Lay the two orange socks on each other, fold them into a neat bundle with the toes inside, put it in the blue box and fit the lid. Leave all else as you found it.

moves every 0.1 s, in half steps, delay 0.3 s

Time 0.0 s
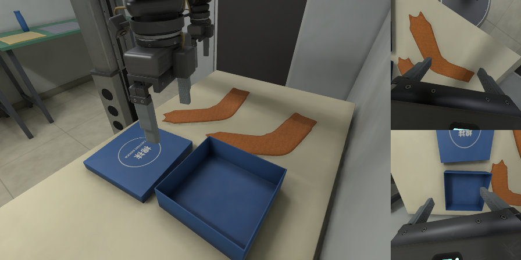C539 R487551324500600500538500593110e442439319 L502568440500600500537500593110e544464468

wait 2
R498498496
R492496490498500499500
R484494484
R478490478496500500500
R475488471496502500500e475490499
R470488468494502499500e466488499
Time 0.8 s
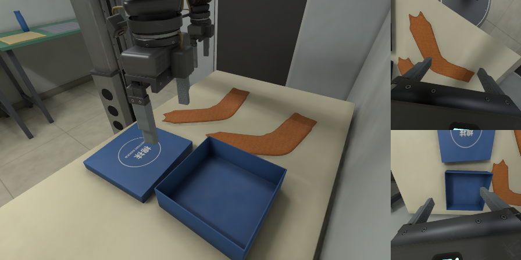C539 R486550323500600500538500593110e441438319 L502568440500600500537500593110e544464468

R463488464e457490498
R457486463495500497500e448492497
R451488462e444496497
R447492464497500498500e441500498
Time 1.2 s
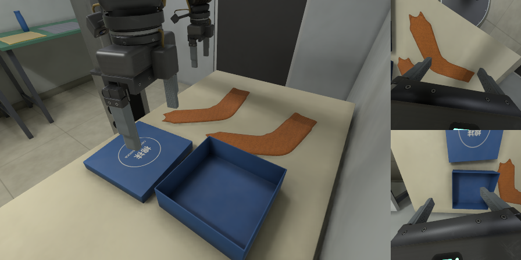C539 R481548317501600496539503592110e435437318 L502568440500600500537500593110e544464468

R442498468497500498500e436506499
R439502473497498498500
R439506481
R440514488501496498500
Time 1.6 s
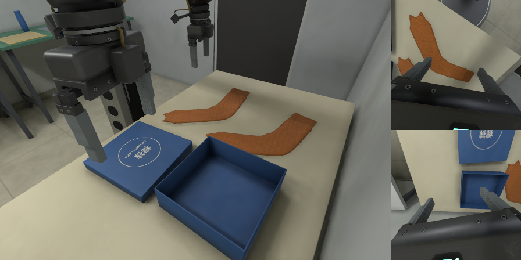C539 R471546309503600494539504592110e424436317 L502568440500600500537500593110e544464468

R444522497504494498500
R449532507505492496500
R458538517506490497500e442548500
R467544529509486496500e449558500
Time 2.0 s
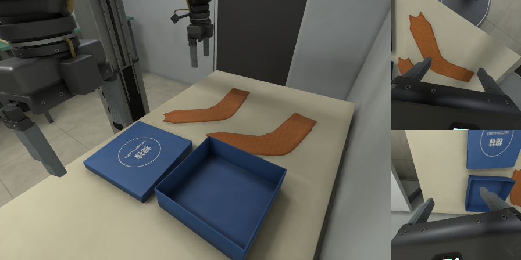C539 R458549306505600495536503593110e406442317 L502568440500600500537500593110e544464468

R479550539510482494500e456568500
R492554549511478493500e465572500
R505556559511476493500e475578499
R517556566511472493500e488580497
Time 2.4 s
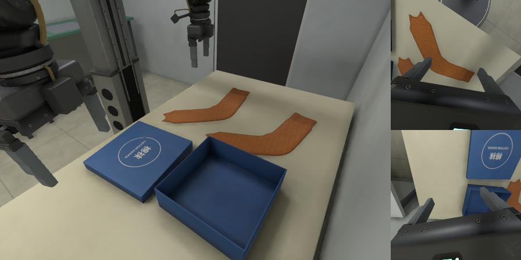C539 R451556310508600500529498596110e398449317 L502568440500600500537500593110e544464468

R530554571512466491500
R540550577512462491500
R548544580511458490500e528576496
R557538580507456488500e542566495
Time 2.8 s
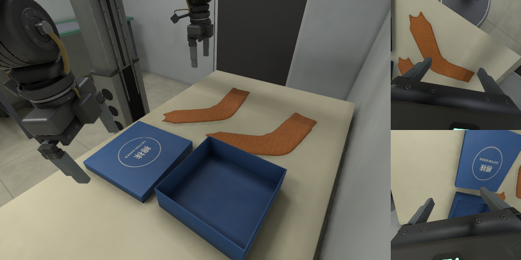C539 R454569323513599511507488599110e393468317 L502568440500600500537500593110e544464468

R566530581505452487500e555558493
R568524582504450489500e564556494
R566516574502448489500e569544494
R564508568498446487500e575532495
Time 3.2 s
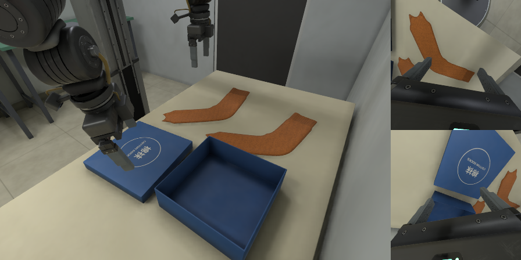C539 R462576337515597520481483597110e397478317 L502567440500600500537500593110e544464468

R561502562495446488500e579522496
R559496553493448489500e584510496
R557492545492448490500e583504498
R552488538489448491500e582494499
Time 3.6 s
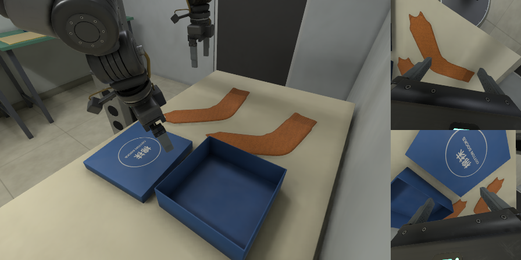C539 R477579353514595526442486581110e414489315 L502568440500600500537500593110e544464468

R545486529486450492500e581484501
R542484520483452493500e578476502
R537482512483456493500e570472504
R534480506482458494500e562470504
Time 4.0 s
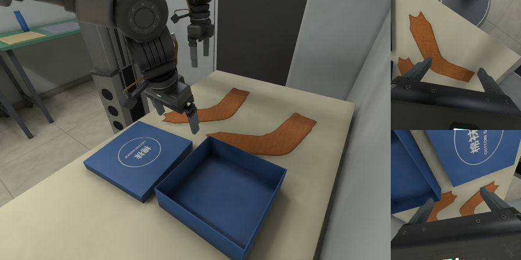C539 R486577360511596524420494559110e427489315 L502568440500600500537500593110e544464468

R529480498483462497500e559468507
R526480495483464497500e554462506
R524480491483468497500e545464506
R520480489485472498500e540466507
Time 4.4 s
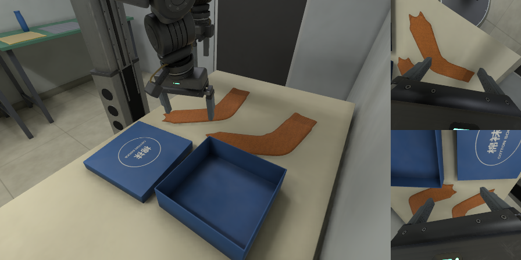C539 R494573362509598515404504529110e444482316 L502568440500600500537500593110e544464468

R516482489485476498500e534466506
R514484488487480499500e529468506
R511486490488484500500e525474505
R511488490491488499500e519482507
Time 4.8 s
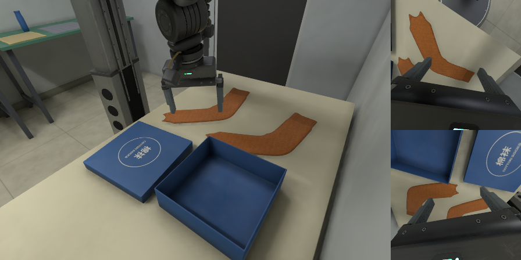C539 R498569360509599506401508509110e452475318 L502568440500600500537500593110e544464468

R507492492494490499500e511486504
hold
R501496498
hold
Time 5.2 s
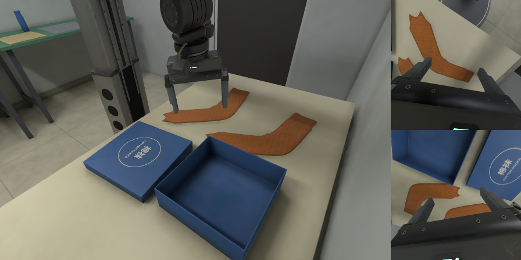C539 R500567358509600501400509498110e456471319 L502568440500600500537500593110e544464468

hold
R500500500499500502500
hold
B501500496
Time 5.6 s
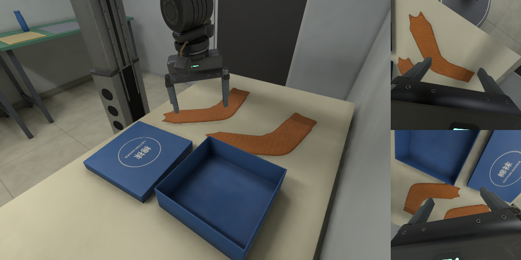C539 R501567358509600501400509498110e456470319 L502568440500600500537500593110e544464468

R499500502 B506500483
B512500465
R499502497 B517499449
B520499442
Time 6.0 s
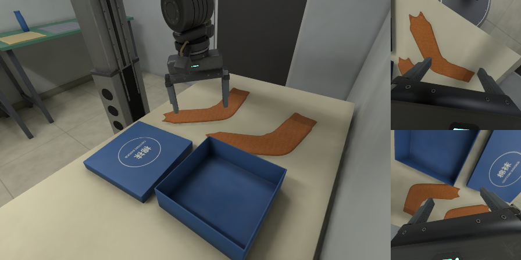C539 R500567357508600500400508498110e456470319 L502568440500600500538500592110e545464467

R499502495 B520499443
R498500499 L498500499 B516499452
B511500465
hold
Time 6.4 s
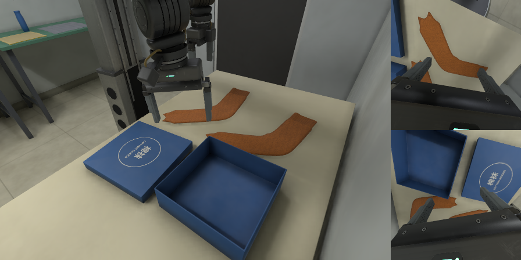C539 R487567342508600499401508515110e437470313 L503568423500600500553500585110e549464444

R503496506 L500498507
hold
hold
hold
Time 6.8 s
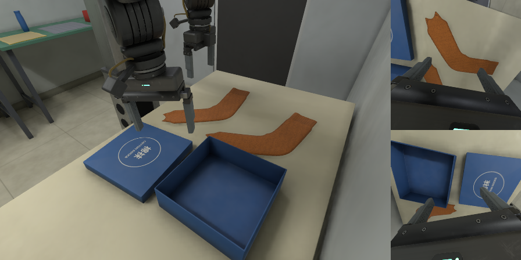C539 R481567338508600498403509521110e429470312 L502568418500600500559500581110e550464435

hold
hold
hold
hold
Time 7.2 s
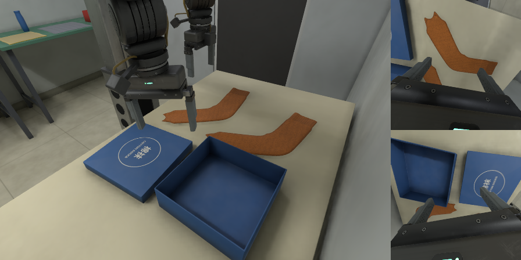C539 R481567339508600498403508521110e429470312 L502568419500600500558500581110e550464435

hold
hold
R502502504 L508502498500490500500
R507504509500500500494 L519504495501478503494
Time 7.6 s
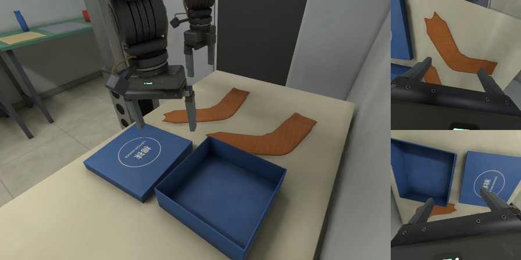C539 R481567339508600498403508521110e430470312 L502568419500600500558500581110e550464435

R511508516 L536508494501464505500
R517510522500500500490 L549510492500450507487
R520514528 L565514488500434507500
R523516532500500500493 L575516484502422508493
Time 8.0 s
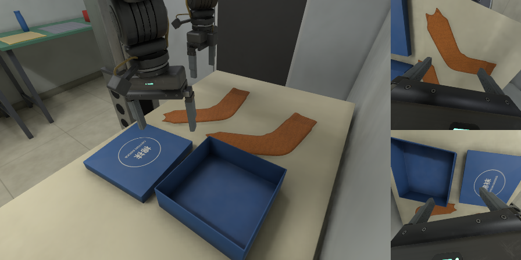C539 R482568340508600498403508521104e431471312 L505568418498600500547500588104e553465438

R524518535 L580518482501416510500
R525518536500500500494 L583518482501414510493
R525518536 L583518482501414510500
R525518536500500500492 L583516482501414510493
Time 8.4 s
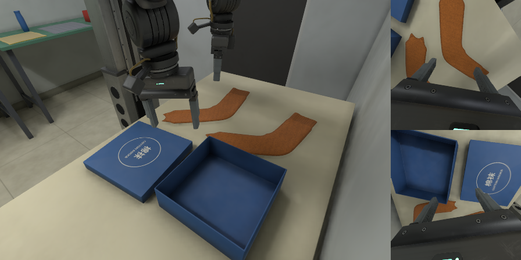C539 R486570345508600498403508521090e437473313 L517571415493600500506501600090e561468446

R526518534 L581516481499414509500
R525520536500500500493 L584518480498414508493
R525520536e545512518 L586518476494414506500
R525518536500500500493 L588518477492414505493
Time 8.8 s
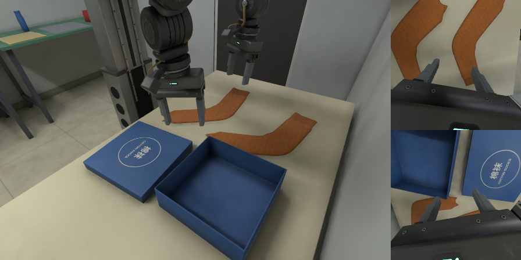C539 R492574353508600498403508521076e448477316 L536575411488599494443498582076e573475460

R525518536 L587518479491414504500
R525518536501500498493 L589518478491412504493
R525520536 L589518478489412503500
R525520533500500500493 L588518477489412503493
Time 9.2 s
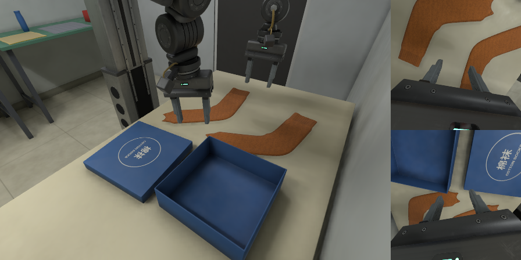C539 R496578359508600498403508521062e454479319 L551578407489598485410497542062e576480468

R524520535 L588518480489414503500e501526517
R525522533 L586520481490420501497
R523536532 L579534484493432500500
R520554528 L569554485493446500500
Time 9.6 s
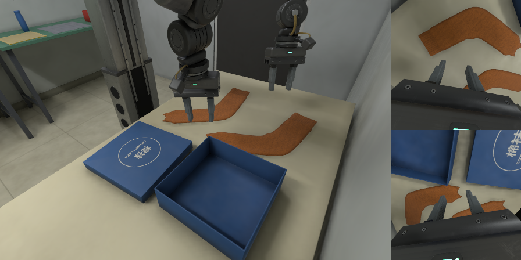C539 R502582367508600498403508521048e464485325 L571582403501596474403495476048e578488476

R516570524 L559570486496460500500
R514576520501500498497 L551576488497470498500
R511566516e511544525 L540566491497480498500
R507548511 L527548493498488499500
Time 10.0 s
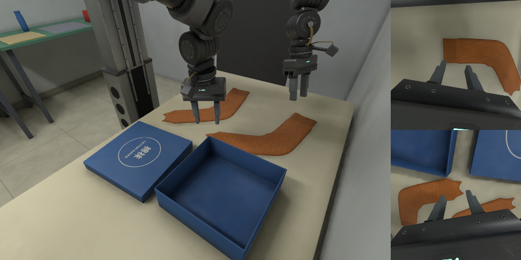C539 R506592373508600498403508521048e469493331 L586592400511595472420492441045e575496474

R505526508 L514526496499494497500
R500512504 L505512499
R502504501
hold
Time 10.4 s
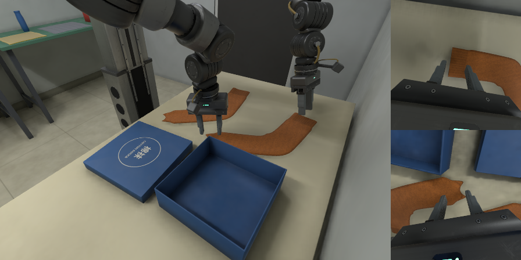C539 R508603375508600499403508521045e471500335 L592602398515595472427492432045e570503469

R500500500 L498500499
hold
hold
R499502502 L499504497
R499508502 L500508496
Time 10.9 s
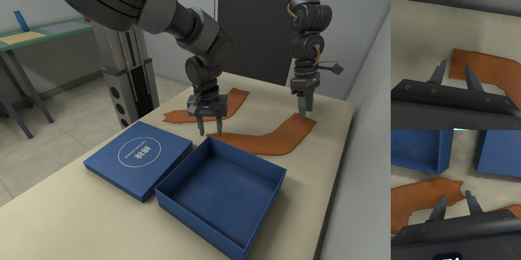C539 R508603376509600499403509521045e471500335 L592603398516595472427492432045e569504469

R499516502500502500500 L501516494500502500500
R500522500 L502520497
R500520500 L501522498
R500514500 L498516499
R500510500 L500510500
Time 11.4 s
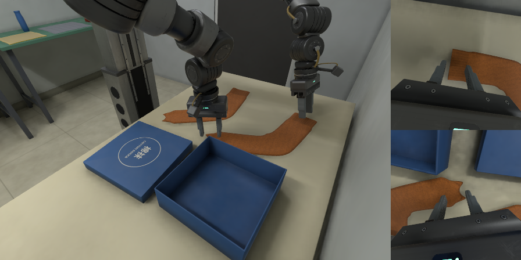C539 R508605376509600499403509522045e471502336 L592605397515595472426492433045e567506467

R500508500 L501506498
R500508500 L501508498
hold
R502508501500500500489 L501506498499500502489
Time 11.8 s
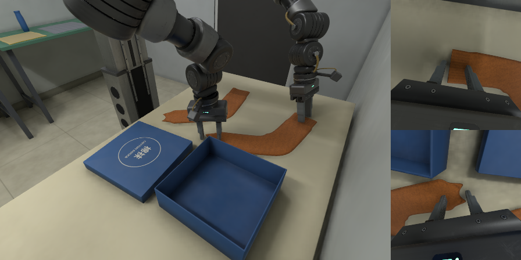C539 R508608376509600498403509522045e470504336 L592607397515595472426492433045e566507466

R504506500 L499506497
R508506498500500500478 L497506494499500502478
R513504498 L486504485
R515502495501500498482 L486504485499500502490
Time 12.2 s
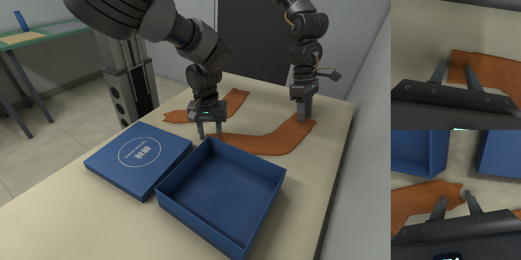C539 R508608376508600498403509522044e471504337 L592607397516595472426493433045e565507465

R517502494 L488504486499500502490
R514502496500500500494 L492504490500500500493
R514504496498500499494 L489504491500500500493
R511504497 L491504492500500500493
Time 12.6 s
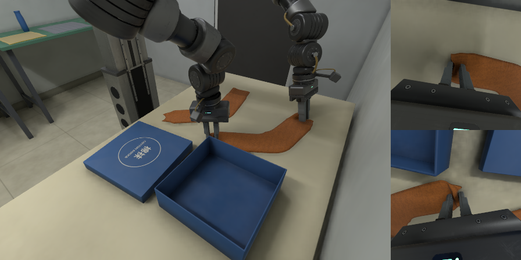C539 R510608375508600499403508522012e472504337 L591608395515595472427492433014e564507464

R511504497 L494504494500500500495
L496506495
R504504498
hold
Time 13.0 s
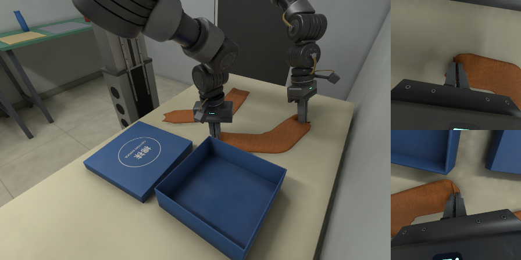C539 R512608375509600498403509522003e473504338 L589608394516595472426492433005e564508463

hold
hold
hold
hold
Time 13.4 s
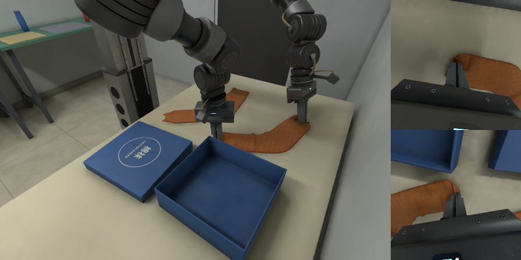C539 R513608375509600498403509522003e473504339 L588608393516595472426492433003e563508463

hold
R494478506502498501500 L493480508502498504500
R487450513502496501500 L486454515
R480420523500494500500 L481422524504494505500
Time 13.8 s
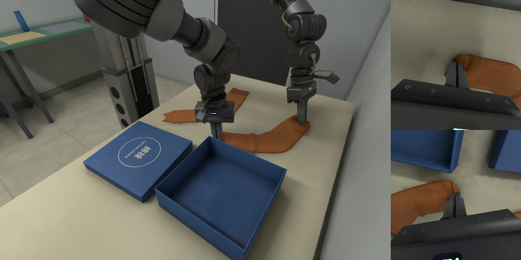C539 R513608375509600498403509522003e473504339 L588608393516595472426492433003e563508463

R474408529500494500500 L473412533506494506500
R464410534500492500500e510446487 L462412545507492509500
R454428538499490502500e514452492 L449428558508490510500
R446456540499488502500 L439454571509488512500
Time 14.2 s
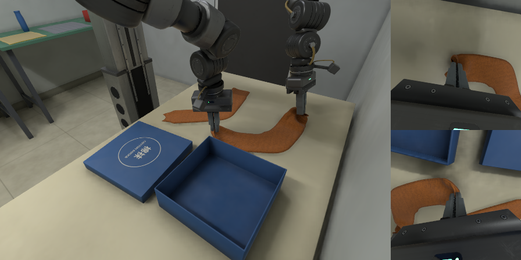C539 R510595378509600499402509518003e473496335 L585595397514596474429491430003e572500470

R442478543499486502500 L432478580511486513500
R441492542500486500500 L428492587511486513500
R440496543500486500500 L425496588511486513500
R438498542502488501500 L425498588511488513500
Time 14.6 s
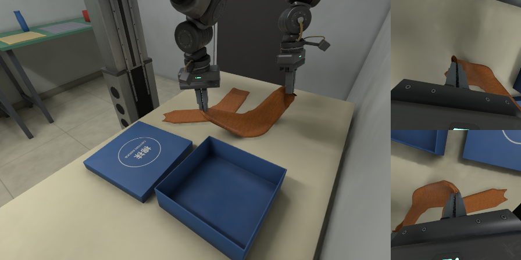C539 R500585386509600499401509511003e475491334 L573585410509598480435490425003e578495480

R440498543501488503500e521512524 L425500588511488513500e510506538
R440500543499488502500e536500533 L426500586511486513500e512494530
R443504541500488500500e543502542 L430506584510486511500e509488528
R450524538500490500500 L440524574508490510500
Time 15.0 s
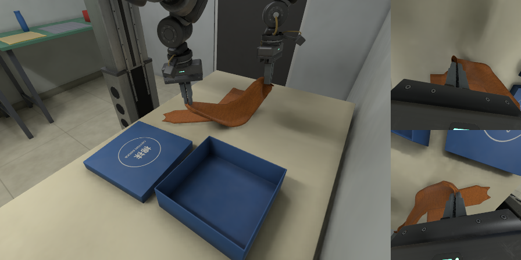C539 R488584394509600500400509502003e477494337 L559584427502599487442490419003e580497489

R459546534500492500500 L453546560507494509500
R471564529 L466562542504496505500
R481568524 L480568530
R486562520e468568511 L487562522
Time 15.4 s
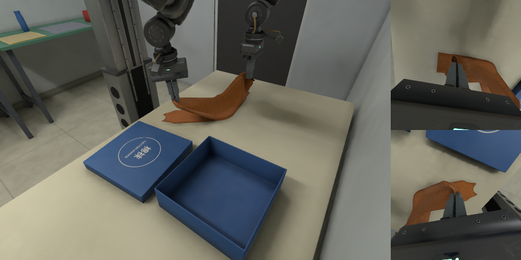C539 R479587401509600500401509496003e483495343 L548587440497600491449491415003e581496493

R487552518 L491552520e485542526
R485544517 L492546521
R484540516500500500520 L494540522500500500520
R481524509 L500526523
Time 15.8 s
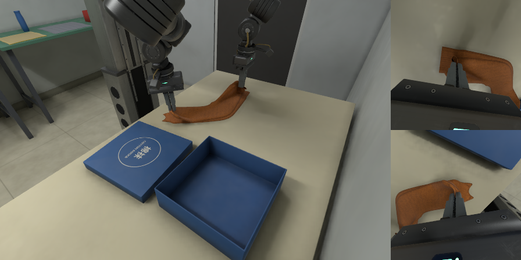C539 R475599406509600500401509494003e479509347 L544599446496600493450492414003e578506497

R477510503500500500539 L507508523500500500540
R475498499 L512498523500500500536
R475494499500500500516 L509494519497500501527
R491486499501500498500 L505486508
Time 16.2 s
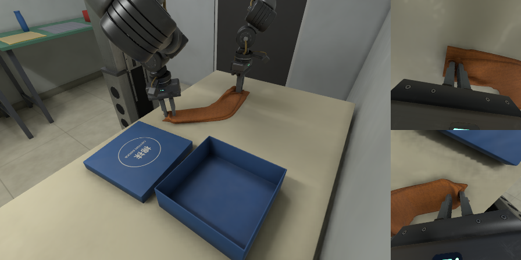C539 R471606408509600500401509494034e474517349 L543606451496600493450492414023e576511503

R504480500 L498480496497500501500
R510484499499500497500 L496484491
R507492500 L497492494499500502500
hold
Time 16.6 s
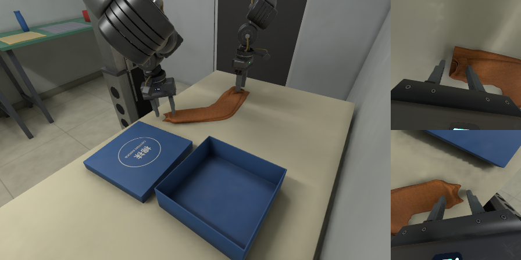C539 R469604409510600501401510494050e474517349 L545604453495600491450490414050e577509507

L500498500
hold
hold
hold
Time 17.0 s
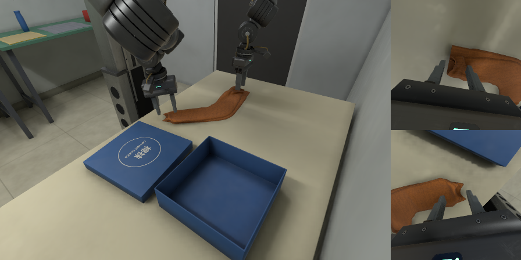C539 R470603408511599500401511494050e476516350 L544603452495599491450490414050e578509507

R496504502 L498506503
R497512505 L495512509
R497518505 L495520509
R499522502 L498522503
R500518500 L500518500
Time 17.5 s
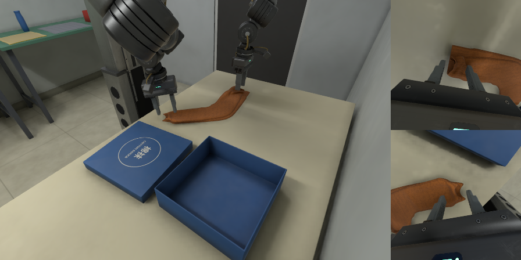C539 R469604409510599500401510494050e475517350 L544604453495599491450490414050e577510507

R501512498 L499512497
R501508498 L500508500
R500508500 L499508502
R499506502 L499508502
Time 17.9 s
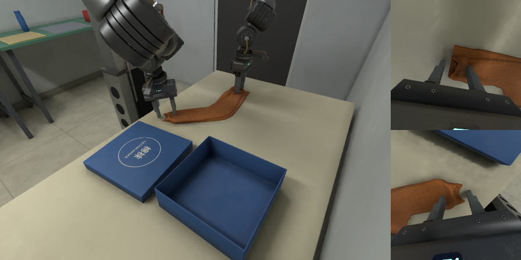C539 R469607409510599500401510494050e473519350 L544607453495599491450490414050e576512508

R502506501500500500488 L498508499500500500488
R504506500 L497508498
R506504501500500500476 L496506495500500500475
R516502500501502498500 L491504488
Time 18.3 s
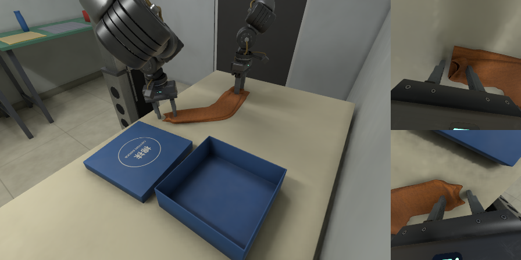C539 R469608409510599500401510494049e472520349 L544608453495599491450490414050e576512507

R516502500501502498490 L492504486499500502490
R517502499500500500490 L492504486499500502490
R516502500500500500492 L492504486500500500490
R518502501500500500492 L492504486500500500493
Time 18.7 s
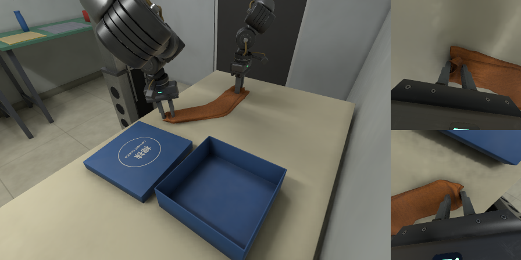C539 R471608409510599500401510494019e472520349 L543608452495599491450490414020e576513506

R516502500 L492504486502500501495
R514502499 L493504489
R510502499 L494504490
hold
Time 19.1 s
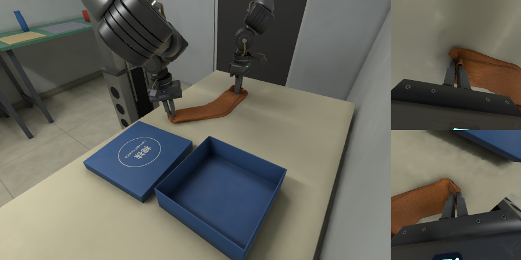C539 R474608410511599501401511494007e473519350 L541608449495599491450489414006e575513503

hold
hold
L500504500500500500500
hold
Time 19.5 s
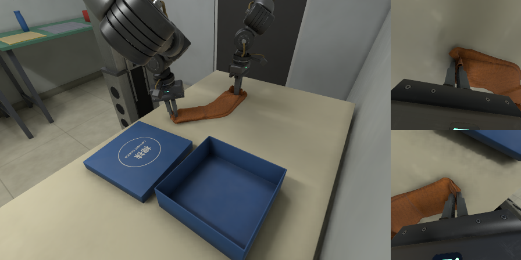C539 R475608410511599500401511494007e474518350 L540608448495599491450489414006e575514502

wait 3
R514480504499494502500 L498502499494500503500
R531456507501490503500 L498502499489500507500
R546434513500484504500 L500500500482500510500
R554424515500482504500e569424525 L501498503480500511500
R563428519497478505500e584404535 L501496503480500511500
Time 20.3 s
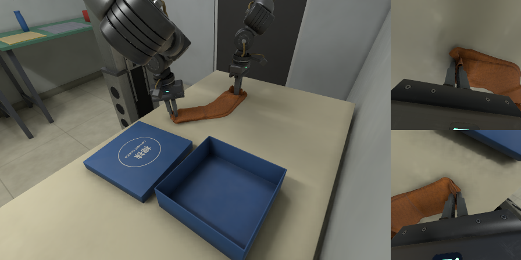C539 R476607410510599500401510493007e475517350 L540608448494599490450488414006e575514503

R572440519497474505500e572408535 L500496500480500511500
R583464521498472508500e551434535 L501496498481500512500
R589488522498472508500 L500496500481500512500
R587516521499474506500 L500494500480500511500
